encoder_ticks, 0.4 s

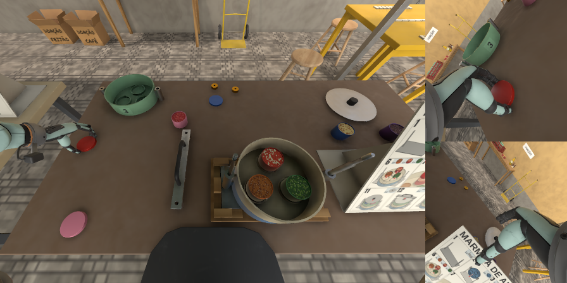R joints 70 140 -34 111 155 -78 23, 399 -411 337, -1 0 -100, 99 17 -1, 81, tips 13 -10 103, 18 89 104, 3 90 105. L joints 64 114 -78 115 112 -21 -5, 464 440 12, 1 0 -100, -94 34 -1, 55, tips 12 -4 104, 18 -71 106, 3 -72 105. Torso joints 129. Base. Head 0 43. Camera 217 -1 436, 51 0 -86, 0 -100 0
2847,3636,1662,3309,3815,1158,2308,81,13,-10,103,18,89,104,3,90,105,2772,3343,1162,3352,3322,1813,1991,55,12,-4,104,18,-71,106,3,-72,105,129,0,0,2048,2048,2537

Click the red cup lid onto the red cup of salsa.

2848,3637,1662,3309,3817,1156,2308,81,13,-10,103,18,89,104,3,90,105,2773,3347,1163,3356,3326,1815,1987,39,13,-19,104,18,-64,105,3,-70,105,129,0,0,2048,2049,2537
